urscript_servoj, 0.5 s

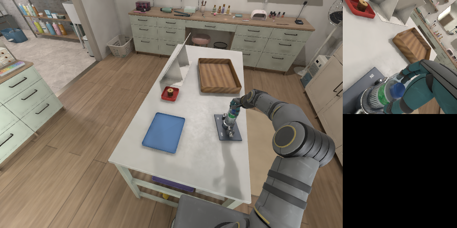R joints 19 50 24 71 -10 28 -17, 657 5 948, -2 -1 -100, 96 28 -2, 52, tips 10 6 105, 18 70 105, 3 71 105. Torso joints 585. Base. Head 16 48. Camera 15 179 1556, 64 18 -74, 27 -96 0
servoj([0.3309, 0.8754, 0.4262, 1.2411, -0.1729, 0.4867, -0.3004])
rq_move(90)
set_thumb([0.010, 0.006, 0.105])
set_index([0.018, 0.070, 0.105])
set_middle([0.003, 0.071, 0.105])
set_torso([0.585])
set_base([0.000, 0.000, 0.0000])
set_head([0.2784, 0.8369])

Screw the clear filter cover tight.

servoj([-0.3844, 1.0233, -0.4664, 0.9821, -0.2357, 0.9232, 1.2832])
rq_move(137)
set_thumb([0.014, 0.026, 0.103])
set_index([0.017, 0.058, 0.104])
set_middle([0.003, 0.067, 0.104])
set_torso([0.584])
